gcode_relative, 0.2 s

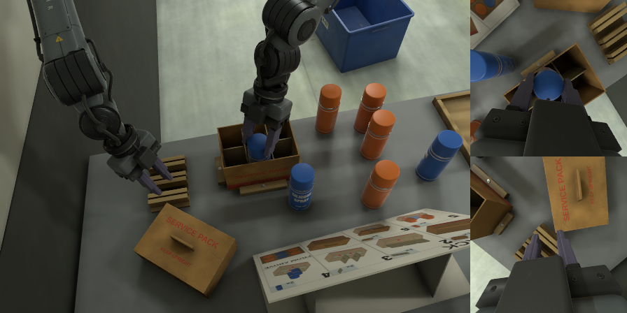R 650 -308 145, 21 27 -94, 78 -62 0, 30. L 595 -78 148, 27 -26 -93, -71 -71 -1, 50. Base. Camera 1050 -127 819, -54 -1 -84, 14 98 -10

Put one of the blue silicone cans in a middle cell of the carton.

T2 G91 G1 X0.4 Y-0.2 Z0.1 A0.0 B0.0 C0.0 S60.1
